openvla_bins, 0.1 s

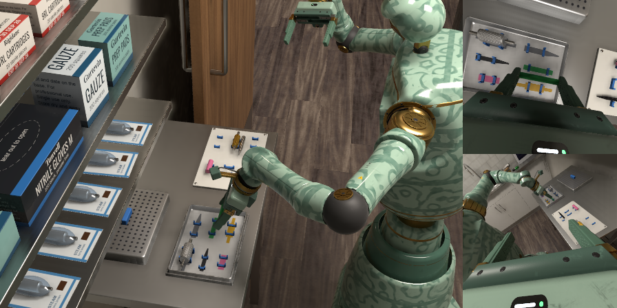R 214 -325 1760, -32 89 -33, -86 -13 49, 110. L -26 155 1602, -46 63 63, 19 -62 76, 75. Camera 1189, 0 -77 -63

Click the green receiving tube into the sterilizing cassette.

128 128 128 128 128 128 255 124 133 132 128 128 128 150
